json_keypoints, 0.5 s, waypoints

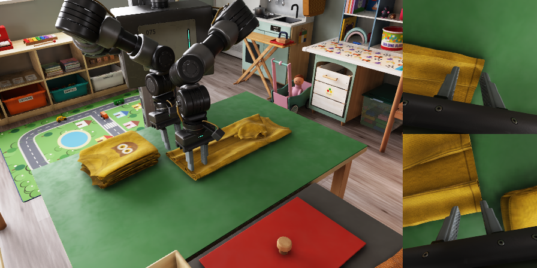R 424 -86 47, 18 5 -98, 28 -96 0, 36. L 559 -48 47, 0 0 -100, 28 -96 0, 38. Base. Camera 1310 -269 626, -81 26 -52, 33 94 -5
{"right": {"points": [402.2, -92.0, 164.7, 416.1, -58.7, 46.9, 431.8, -112.8, 46.9]}, "left": {"points": [558.8, -47.5, 166.6, 566.9, -75.4, 46.6, 550.5, -19.7, 46.6]}, "base": [0.0, 0.0, 0.000]}

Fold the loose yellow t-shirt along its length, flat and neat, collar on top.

{"right": {"points": [402.3, -91.5, 138.9, 416.2, -58.1, 21.1, 431.9, -112.2, 21.1]}, "left": {"points": [559.0, -46.5, 139.9, 567.1, -74.3, 19.9, 550.7, -18.6, 19.9]}}
